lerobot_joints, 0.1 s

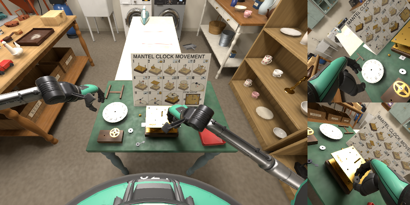R joints 9 40 -43 125 14 -69 35, 369 -90 969, 0 -1 -100, 94 35 0, 17, tips 15 29 124, 24 61 126, 6 61 126, -10 42 56, -22 41 51. L joints 64 78 -87 122 45 -45 47, 427 252 1031, 1 1 -100, -97 25 0, 36, tips 15 -21 124, 23 -72 125, 6 -72 125, -10 -40 66, -22 -40 60. Torso joints 436. Base. Head 0 52. Camera 77 0 1489, 62 0 -78, 0 -100 0
{"right_j1.pos": 9.2, "right_j2.pos": 39.9, "right_j3.pos": -43.1, "right_j4.pos": 125.0, "right_j5.pos": 14.0, "right_j6.pos": -69.4, "right_j7.pos": 35.5, "right_grip.pos": 18, "right_thumb_x.pos": 15.3, "right_thumb_y.pos": 29.1, "right_thumb_z.pos": 124.4, "right_index_x.pos": 24.0, "right_index_y.pos": 61.3, "right_index_z.pos": 125.6, "right_middle_x.pos": 6.4, "right_middle_y.pos": 60.8, "right_middle_z.pos": 125.5, "right_ring_x.pos": -10.3, "right_ring_y.pos": 41.9, "right_ring_z.pos": 56.3, "right_little_x.pos": -21.9, "right_little_y.pos": 41.4, "right_little_z.pos": 51.3, "left_j1.pos": 64.4, "left_j2.pos": 77.9, "left_j3.pos": -87.1, "left_j4.pos": 122.4, "left_j5.pos": 45.4, "left_j6.pos": -45.2, "left_j7.pos": 46.7, "left_grip.pos": 37, "left_thumb_x.pos": 15.1, "left_thumb_y.pos": -21.3, "left_thumb_z.pos": 124.0, "left_index_x.pos": 23.5, "left_index_y.pos": -72.0, "left_index_z.pos": 125.4, "left_middle_x.pos": 6.3, "left_middle_y.pos": -72.1, "left_middle_z.pos": 125.3, "left_ring_x.pos": -9.7, "left_ring_y.pos": -40.4, "left_ring_z.pos": 65.9, "left_little_x.pos": -21.7, "left_little_y.pos": -39.5, "left_little_z.pos": 59.5, "t1.pos": 435.9, "forward.pos": 0.0, "left.pos": 0.0, "turn_left.pos": 0.0, "pan.pos": 0.1, "tilt.pos": 51.5}

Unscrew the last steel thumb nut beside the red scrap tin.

{"right_j1.pos": 17.3, "right_j2.pos": 48.6, "right_j3.pos": -46.3, "right_j4.pos": 120.7, "right_j5.pos": 41.6, "right_j6.pos": -55.9, "right_j7.pos": 5.7, "right_grip.pos": 2, "right_thumb_x.pos": 16.0, "right_thumb_y.pos": 43.4, "right_thumb_z.pos": 120.2, "right_index_x.pos": 22.8, "right_index_y.pos": 53.4, "right_index_z.pos": 122.7, "right_middle_x.pos": 5.5, "right_middle_y.pos": 54.2, "right_middle_z.pos": 122.3, "right_ring_x.pos": -10.3, "right_ring_y.pos": 43.6, "right_ring_z.pos": 55.6, "right_little_x.pos": -21.5, "right_little_y.pos": 41.5, "right_little_z.pos": 51.1, "left_j1.pos": 64.4, "left_j2.pos": 78.0, "left_j3.pos": -87.1, "left_j4.pos": 122.5, "left_j5.pos": 45.4, "left_j6.pos": -45.2, "left_j7.pos": 46.7, "left_grip.pos": 37, "left_thumb_x.pos": 15.2, "left_thumb_y.pos": -21.3, "left_thumb_z.pos": 124.0, "left_index_x.pos": 23.4, "left_index_y.pos": -72.3, "left_index_z.pos": 124.9, "left_middle_x.pos": 6.2, "left_middle_y.pos": -71.9, "left_middle_z.pos": 125.2, "left_ring_x.pos": -9.8, "left_ring_y.pos": -40.5, "left_ring_z.pos": 66.1, "left_little_x.pos": -21.6, "left_little_y.pos": -39.5, "left_little_z.pos": 59.6, "t1.pos": 435.9, "forward.pos": -0.1, "left.pos": 0.0, "turn_left.pos": 0.0, "pan.pos": 0.0, "tilt.pos": 51.5}
